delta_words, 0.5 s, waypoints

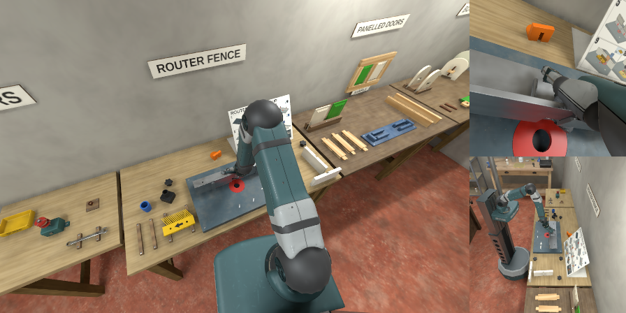R -2 871 520, -15 95 -27, 3 28 96, 0, tips 65 96 79, 22 49 87, 5 44 82. Base. Camera 925, 0 78 62, 100 0 0

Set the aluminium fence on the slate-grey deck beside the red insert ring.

R left 2 up 7 tipnear 1t500500500i500499495m500500493 B500500500
